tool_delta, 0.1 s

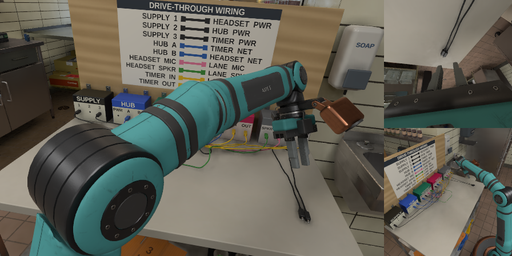R 313 362 541, 22 87 -45, 91 -1 42, 26. Base. Camera 490, 3 46 89, 100 -6 0

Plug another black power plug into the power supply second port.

R476497526518500530500 B500500500
